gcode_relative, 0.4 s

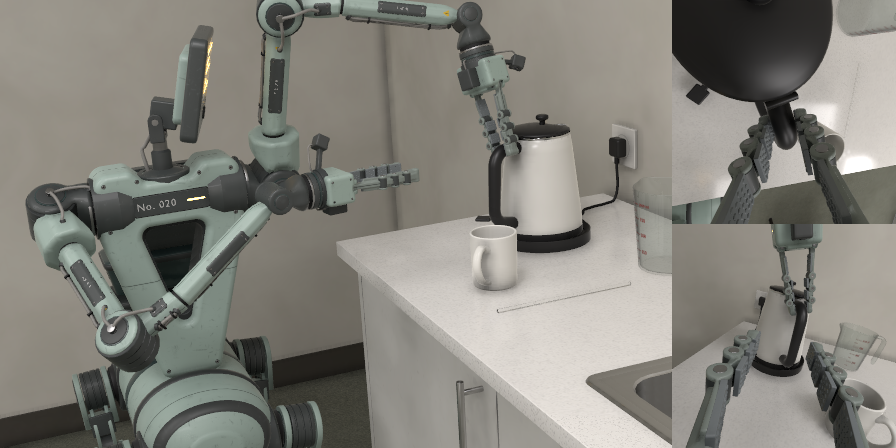R 336 380 183, -13 99 -1, 99 13 2, 53. L 340 584 202, 31 10 -94, 90 29 33, 24. Camera 2044 -277 642, -92 28 -28, 32 94 -8

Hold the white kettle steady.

T1 G91 G1 X-2.8 Y70.0 Z-33.3 A-0.1 B1.0 C-0.6 S53.4
T2 G91 G1 X-19.7 Y-3.8 Z0.0 A0.0 B-0.2 C-12.0 S0.0
